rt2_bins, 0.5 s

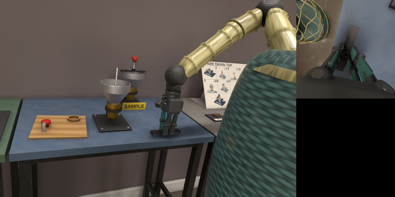R 527 -140 809, 0 0 -100, 95 -30 0, 21. Camera -60 537 1215, 70 -65 -30, -64 -75 13

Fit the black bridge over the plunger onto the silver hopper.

0 146 165 205 128 128 128 255
